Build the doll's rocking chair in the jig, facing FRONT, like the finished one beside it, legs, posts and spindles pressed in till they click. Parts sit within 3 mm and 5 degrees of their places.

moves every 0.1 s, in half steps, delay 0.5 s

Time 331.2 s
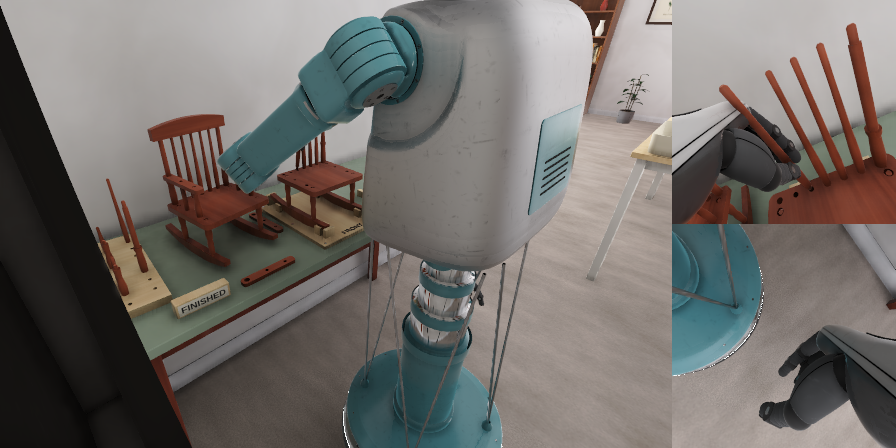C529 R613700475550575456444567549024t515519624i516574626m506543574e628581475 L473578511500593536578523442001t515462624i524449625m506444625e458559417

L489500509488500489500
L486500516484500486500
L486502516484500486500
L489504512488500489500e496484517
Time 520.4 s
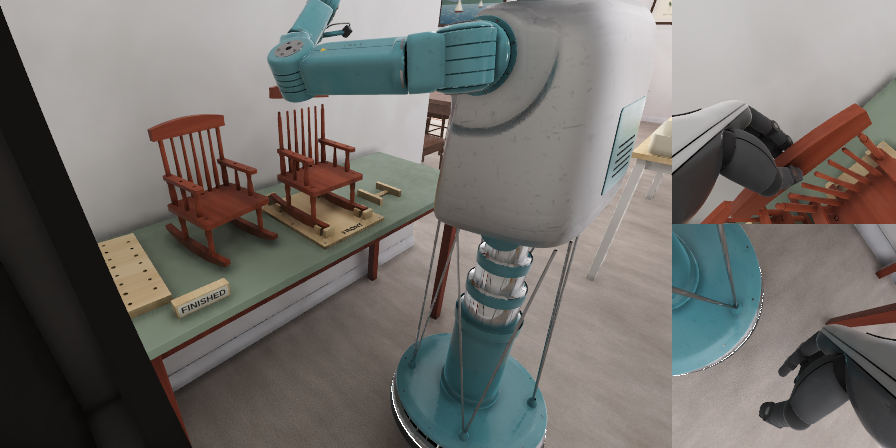C529 R653700493550575456444567550024t515519624i516574626m506543574e668581492 L475539519495600495568500427010t515467624i524442625m506442625e481519437

hold
hold
L502512499503498501500
L504524500506496501500
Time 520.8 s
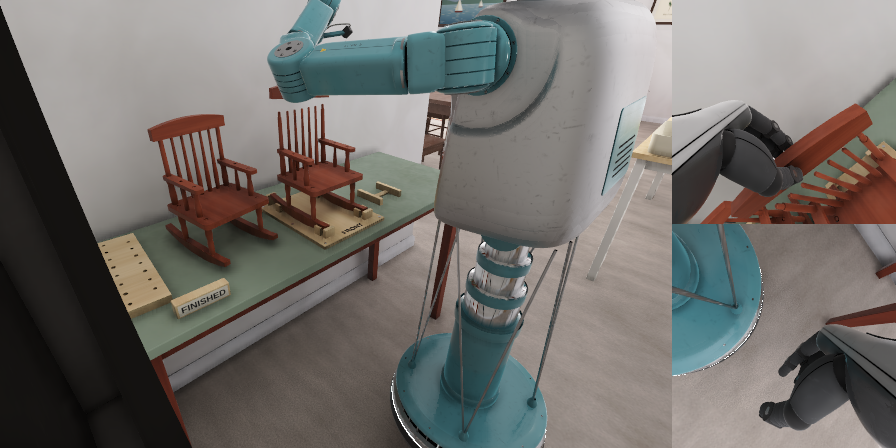C529 R653700493550575456444567550024t515519624i516574626m506543574e668581492 L475539519495600495568500427010t515467624i523442625m507442625e481519437

L502524499506496501500
L500516500
L500508500
L500506500
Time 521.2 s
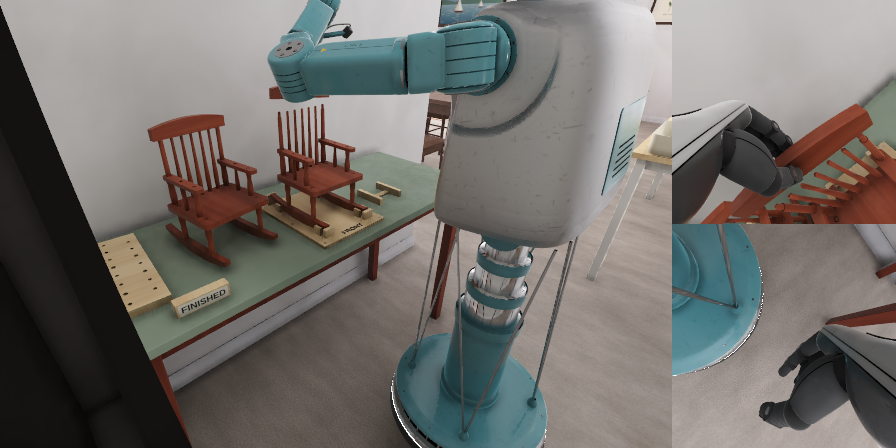C529 R653700493550575456444567550024t515519624i516574626m506543574e668581492 L475539519495600495568500427010t515467624i523442625m507442625e481519437

L500504500
L500504500
L500506500e498496497
L500508500
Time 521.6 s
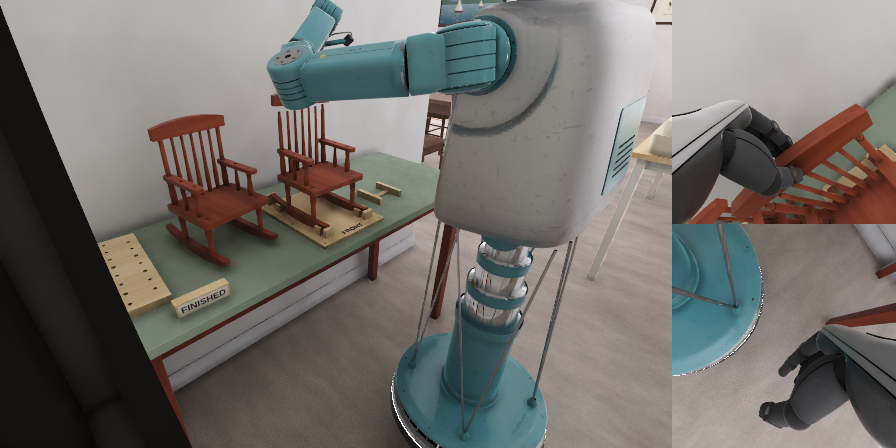C529 R653700493550575456444567550024t515519624i516574626m506543574e668581492 L475544519494600498570503428010t515467624i523442625m507442625e481522435

L500506500
L500506500
L500506500
L502504499
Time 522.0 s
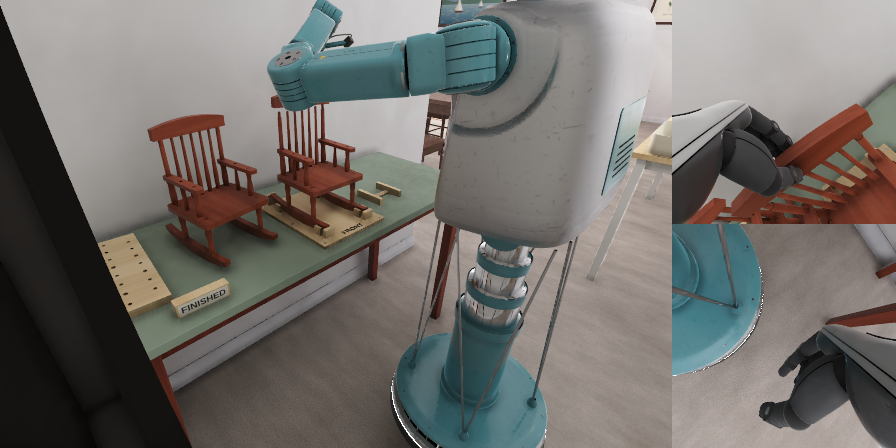C529 R653700493550575456444567550024t515519624i516574626m506543574e668581492 L476545519494600498570503428010t515467624i523442625m507442625e481523435

L502504499
L500504500
hold
L498502501
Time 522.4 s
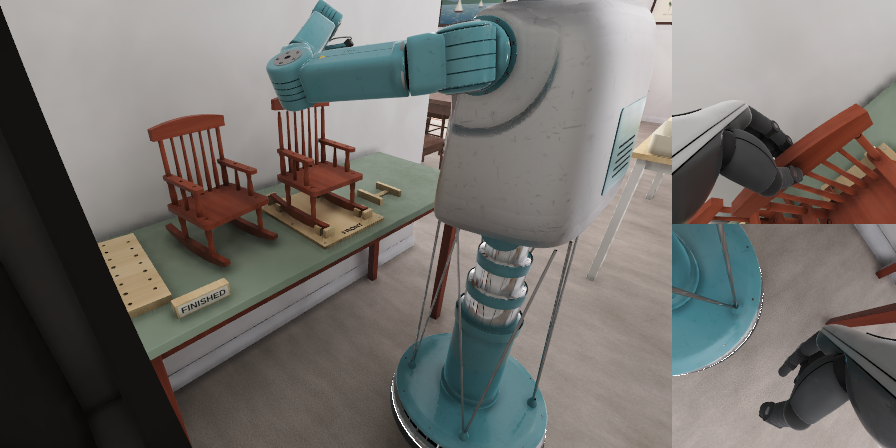C529 R653700493550575456444567550024t515519624i516574626m506543574e668581492 L475546519494600498570503428010t515467624i523442625m507442625e481523435

hold
L500502500
L499502498503500498500
L498500497506500494500
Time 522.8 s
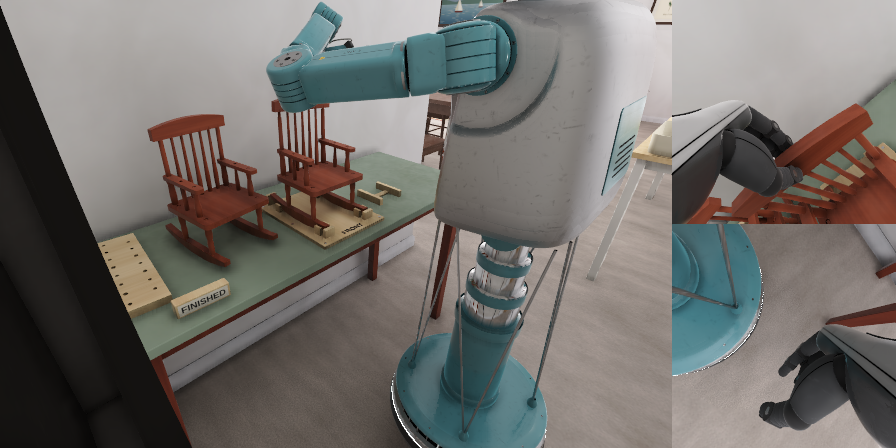C529 R653700493550575456444567550024t515519624i516574626m506543574e668581492 L475547519494600498570503428010t515467624i523442625m507442625e481524434

L498498497
hold
hold
L497506499502500496500
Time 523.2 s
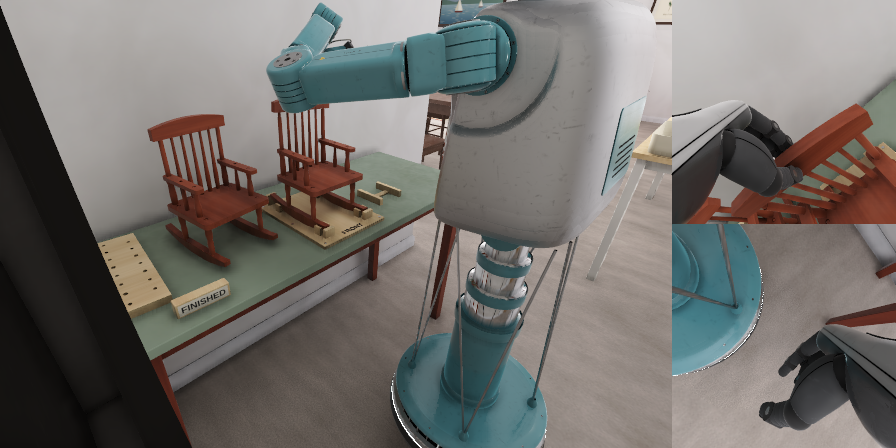C529 R653700493550575456444567550024t515519624i516574626m506543574e668581492 L475548519494600498569503428010t515467624i523442625m507442625e481524434

L497510499504500495500
L497512499504500495500
L500508500
L500506500
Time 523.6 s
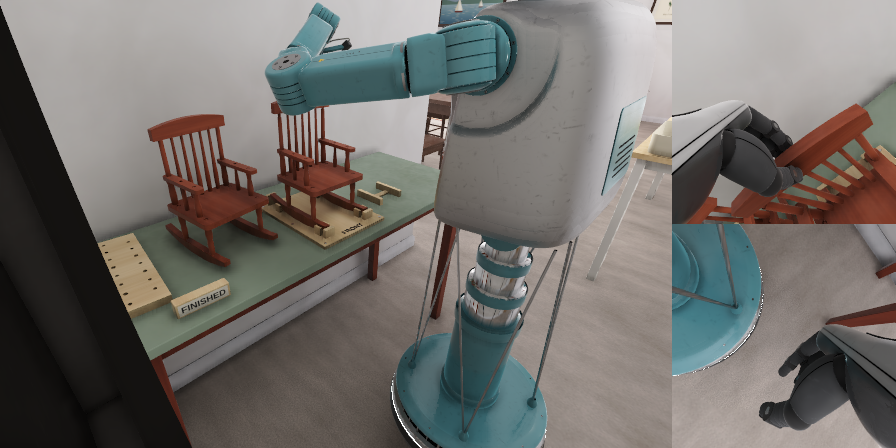C529 R653700493550575456444567550024t515519624i516574626m506543574e668581492 L475548519497600501570503428010t515467624i523442625m507442625e480525433

L500504500
L500504500
hold
Lt504474489i497516493m499511495
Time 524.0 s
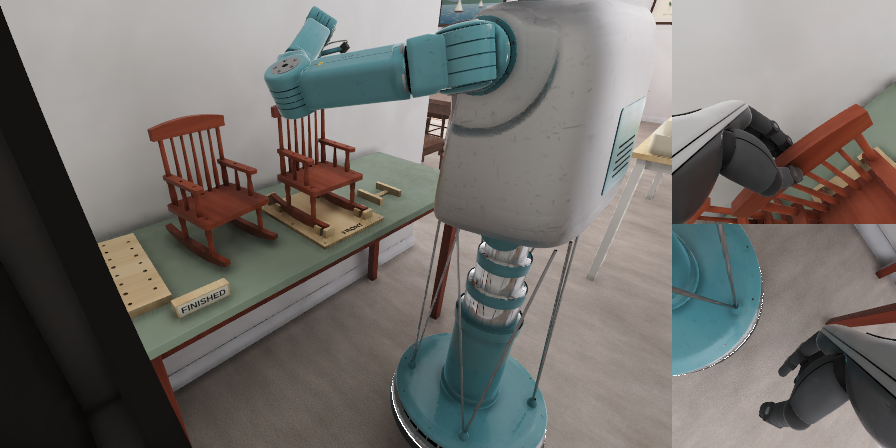C529 R653700493550575456444567550024t515519624i516574626m506543574e668581492 L475550519500600503570502428010t515467624i523442625m507442625e480526432

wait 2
Lt502486496i499508497m499506498
Lt500500501i501500500m500501500
Lt500501500i500499500m500499500
Lt500501500i500498500m500498500
Lt500501499i500498500m500498500
Lt500502500i500497500m500497500
Lt500507500i500492500m500492500
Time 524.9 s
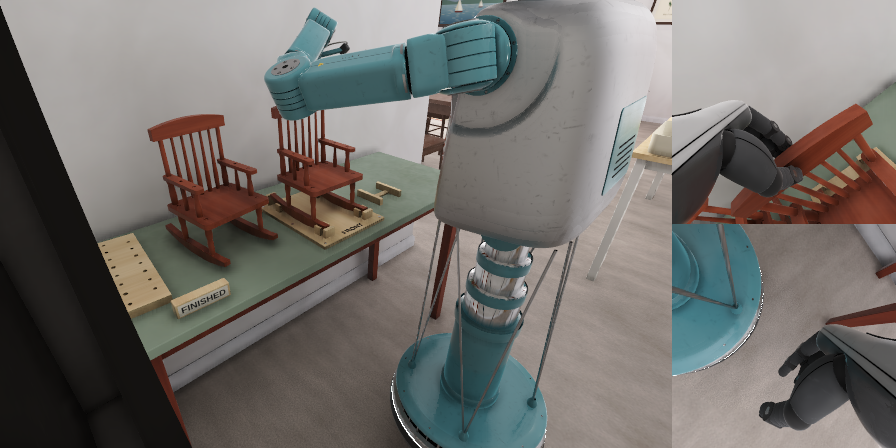C529 R653700493550575456444567550024t515519624i516574626m506543574e668581492 L475550519500600503570502428010t515467624i523442625m507441625e480527431

Li500492500
Lt500504500
Lm500498500
Lm500499500
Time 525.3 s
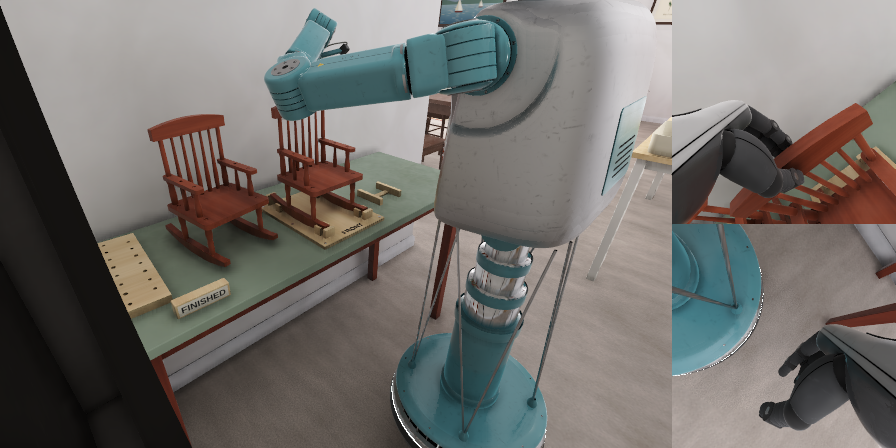C529 R653700493550575456444567550024t515519624i516574626m506543574e668581492 L475550519500600503570502428015t515470624i523440625m506439625e480527431

hold
L500484500
L500458500
L500438500
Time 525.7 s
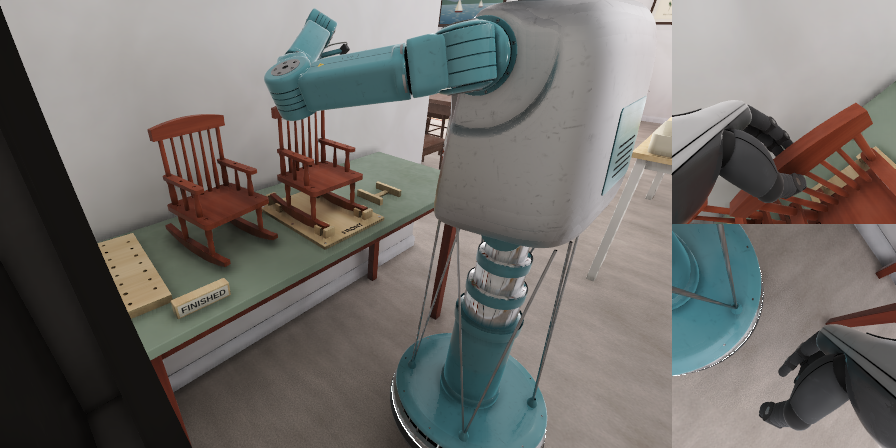C529 R653700493550575456444567550024t515519624i516574626m506543574e668581492 L475550519500600503570502428029t515476624i523432625m507432625e480527431

L501436502
L500452500
L500476500
L500494500
hold
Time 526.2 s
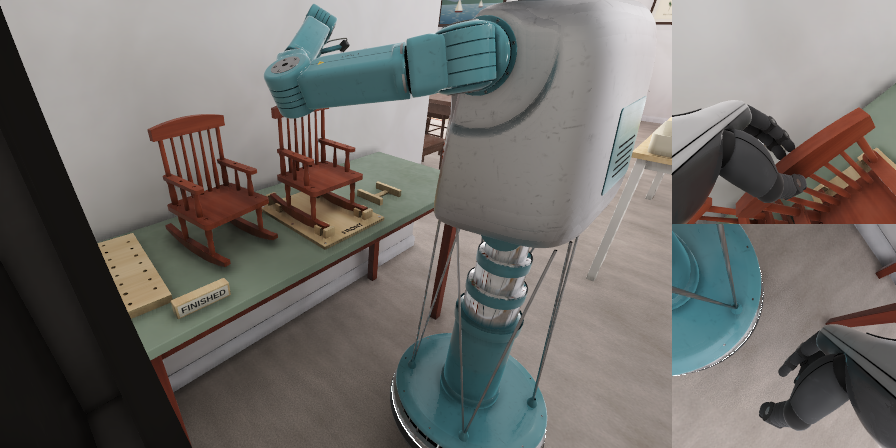C529 R653700493550575456444567550024t515519624i516574626m506543574e668581492 L475547519500600503570502428030t515476624i523431625m507431625e480525432

hold
L502480492501502502500t500505500i500494500m500494500
L504462481502506503500t500511500i500488500m500489500
L506460451502508503500t500516500i500484500m500484500
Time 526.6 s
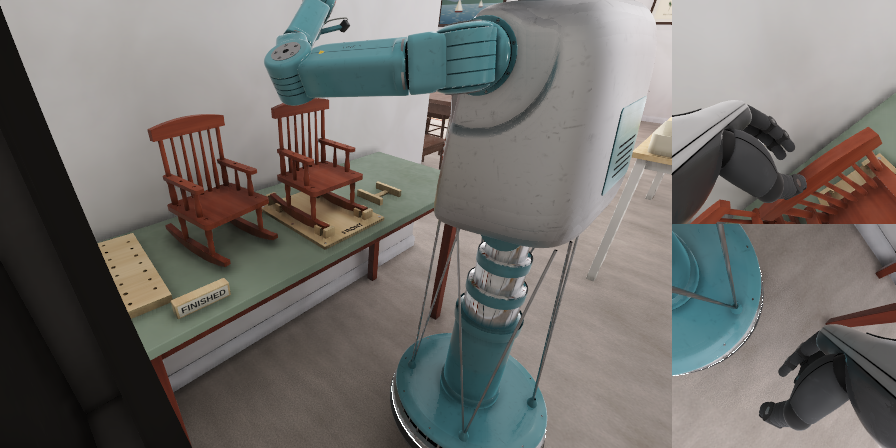C529 R653700493550575456444567550024t515519624i516574626m506543574e668581492 L475537519500600503570502428030t515476624i523431625m507431625e480520434

L509470422501508502500t500518500i500483500m500483500e479490435
L512484404501508502500t500518500i500483500m500482500
L516494396501508502500t501518500i500486501m500482500
L520506394502510503500t501515499i500488500m500485500
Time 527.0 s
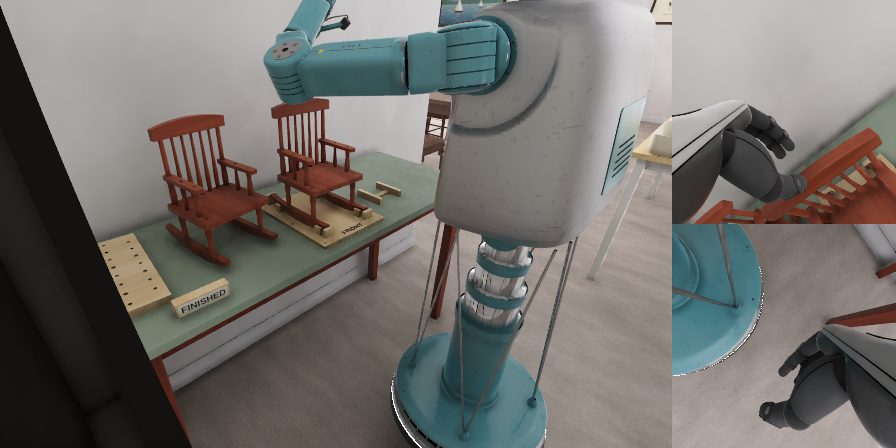C529 R653700493550575456444567550024t515519624i516574626m506543574e668581492 L475534518499600504569503427035t515478624i523428625m507428625e480519434

L517508394502512503500i500492499
L514508393502514503500t500504499i500495499
L509504392502514503500
L504502392501512502500
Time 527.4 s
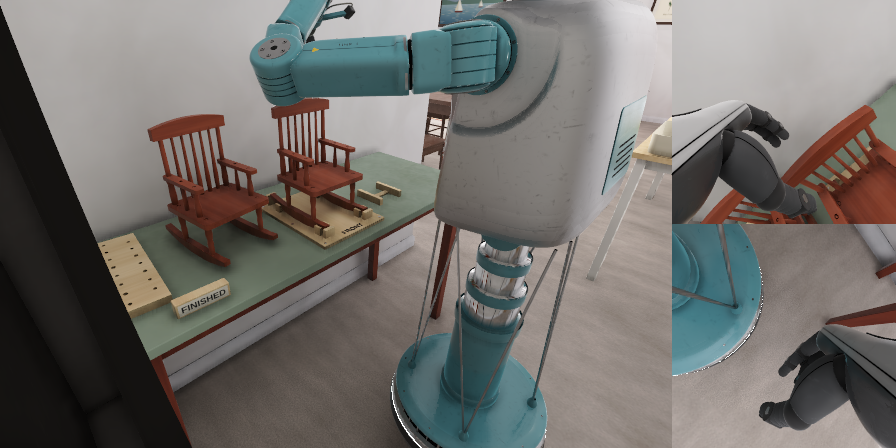C529 R653700493550575456444567550024t515519624i516574626m506543574e668581492 L477529501497600505564506424079t515500625i523406626m507406626e476518422

L501500392503512501500
L501502392503510501500
L504504395501508502500
L506504413501508502500e608418375
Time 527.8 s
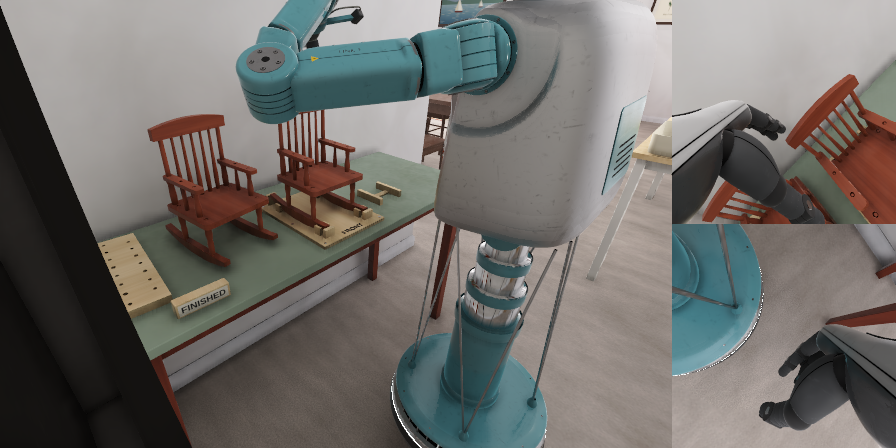C529 R653700493550575456444567550024t515519624i516574626m506543574e668581492 L480530479494599508557510418096t515512623i524395625m507394626e475520398

L504504436503506501500
L500504464
hold
hold
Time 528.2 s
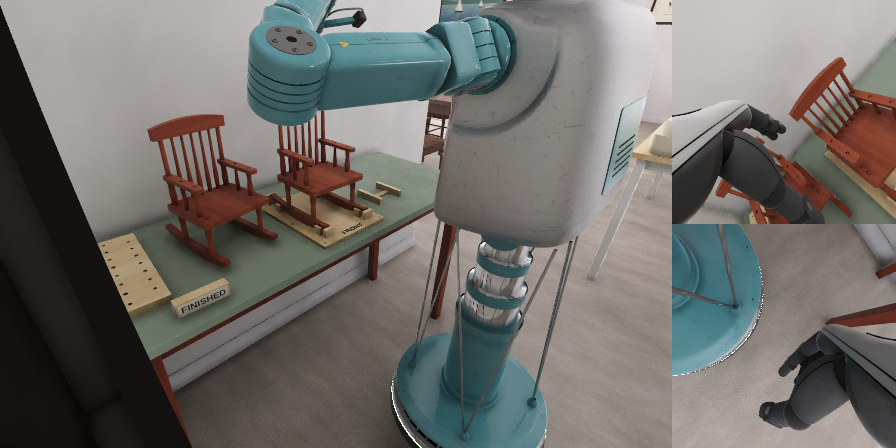C529 R653700493550575456444567550024t515519624i516574626m506543574e668581492 L480530457493599511550513414096t515512623i523396625m507394626e486513366

hold
hold
hold
L500500500
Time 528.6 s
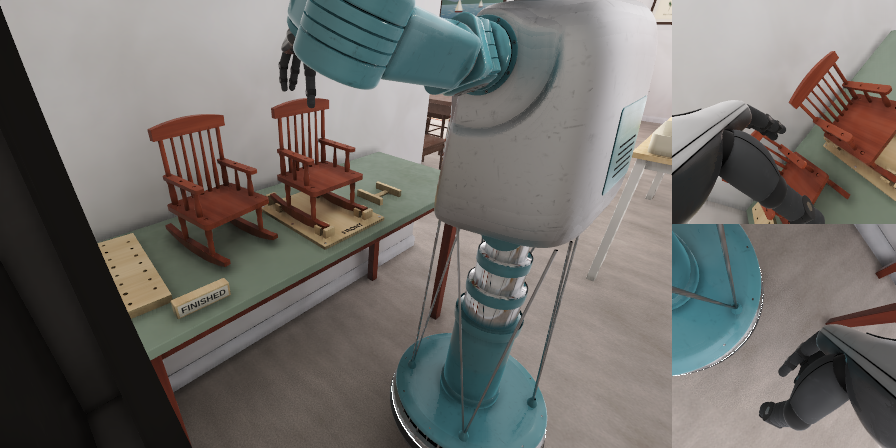C529 R653700493550575456444566550024t515519624i516574626m506543574e668581492 L481531445493599512547514413096t515512623i523396625m507394626e504500347

hold
hold
hold
hold
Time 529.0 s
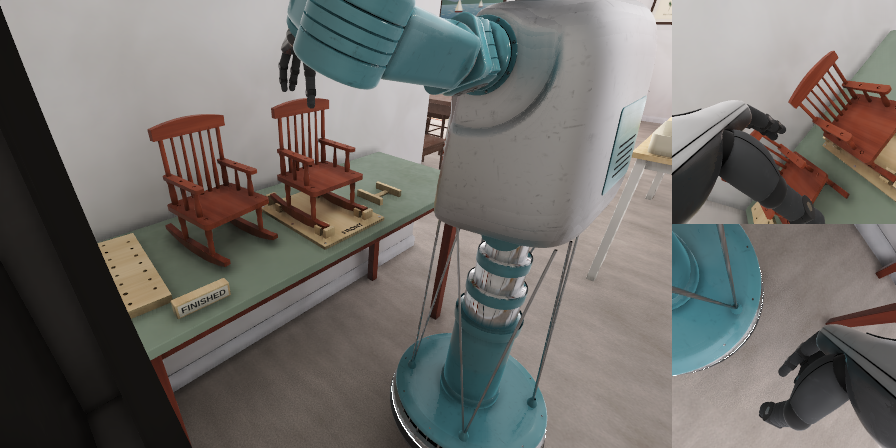C529 R653700493550575456444567550024t515519624i516574626m506543574e668581492 L481531445493599512547514413096t515512623i523396625m507394626e504500347

hold
hold
hold
hold
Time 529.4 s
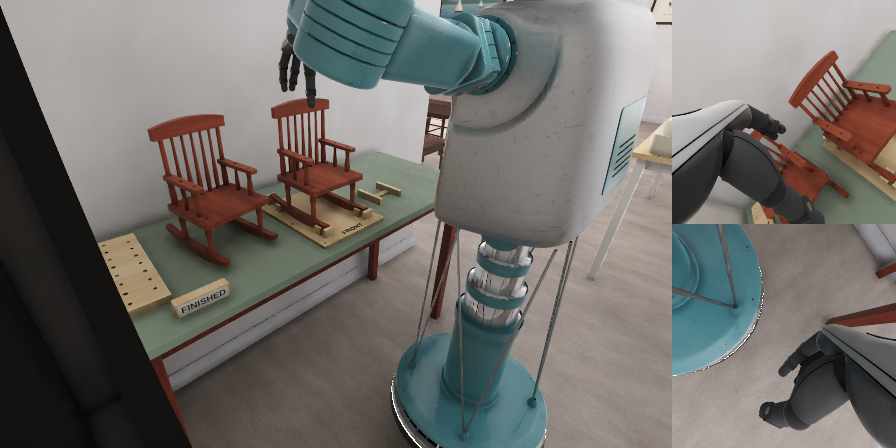C529 R653700493550575456444567550024t515519624i516574626m506543574e668581492 L481531445493599512547514413096t515512623i523396625m507394626e504500347

hold
hold
hold
hold
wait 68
done
